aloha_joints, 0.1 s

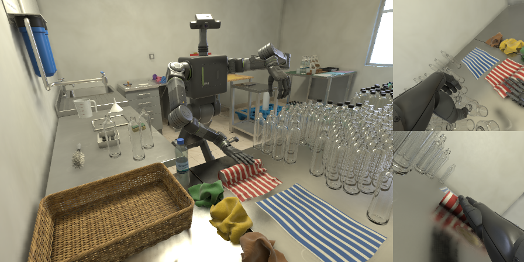R joints 54 25 -117 92 -24 -86 123, 467 -120 -8, 57 -10 -82, 81 -8 57, 30, tips 55 104 74, 27 144 96, 4 154 102, -17 145 98, -40 123 85. L joints 95 30 -78 103 65 -84 59, 504 54 363, 0 0 -100, -97 22 0, 46, tips 15 -16 125, 21 -77 125, 4 -78 126, -13 -78 122, -28 -80 109. Torso joints 362. Base. Camera 1121 -834 604, -77 52 -38, 57 82 -4
[1.651, 0.519, -1.364, 1.791, 1.132, -1.465, 1.032, 0.48, 0.015, -0.016, 0.125, 0.021, -0.077, 0.125, 0.004, -0.078, 0.126, -0.013, -0.078, 0.122, -0.028, -0.080, 0.109, 0.948, 0.439, -2.046, 1.607, -0.412, -1.494, 2.150, 0.32, 0.055, 0.104, 0.074, 0.027, 0.144, 0.096, 0.004, 0.154, 0.102, -0.017, 0.145, 0.098, -0.040, 0.123, 0.085, 0.362, 0.000, 0.000, 0.000]

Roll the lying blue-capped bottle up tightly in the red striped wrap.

[1.652, 0.518, -1.364, 1.789, 1.132, -1.465, 1.031, 0.48, 0.015, -0.017, 0.124, 0.021, -0.077, 0.125, 0.004, -0.077, 0.126, -0.013, -0.079, 0.122, -0.028, -0.080, 0.109, 0.947, 0.442, -2.044, 1.605, -0.401, -1.476, 2.156, 0.31, 0.055, 0.104, 0.074, 0.026, 0.142, 0.098, 0.004, 0.154, 0.102, -0.018, 0.144, 0.098, -0.039, 0.117, 0.090, 0.361, 0.000, 0.000, 0.000]
